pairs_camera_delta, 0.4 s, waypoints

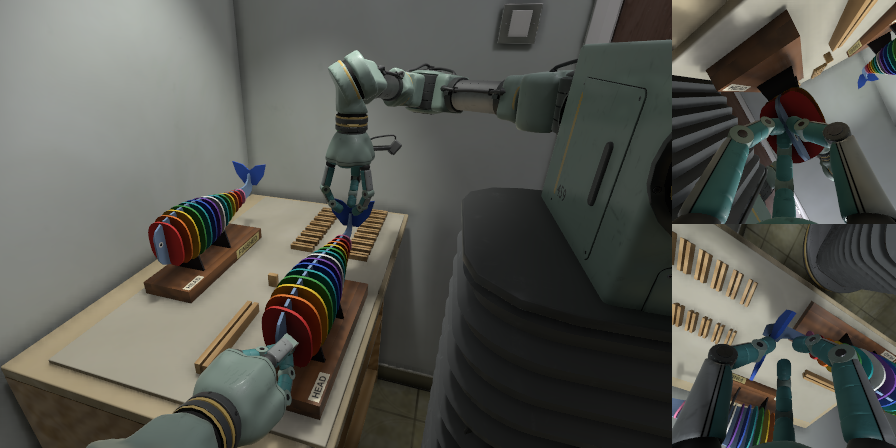R 26 -38 736, -1 90 44, -29 42 -86, 23, tips 0 -20 146, 17 10 146, -17 10 146. L -69 170 471, 28 -6 96, -95 -14 27, 0, tips 0 11 145, 4 -3 145, -5 -2 145. Base. Camera 472, 1 -90 -43

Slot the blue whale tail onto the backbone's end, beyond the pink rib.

R: position x=+0 y=-11 z=-6 rotation rx=-0.3 ry=+0.0 rz=-0.1 grip=+1 thumb thumb_x=+0 thumb_y=+0 thumb_z=+0 index index_x=-1 index_y=+0 index_z=+0 middle middle_x=+0 middle_y=+0 middle_z=+0 | L: position x=-1 y=-2 z=+0 rotation rx=-0.2 ry=+0.1 rz=-0.1 grip=+25 thumb thumb_x=+0 thumb_y=-22 thumb_z=-14 index index_x=-26 index_y=+16 index_z=-25 middle middle_x=+27 middle_y=+15 middle_z=-25 | base forward=+0 left=+0 turn_left=+0.0
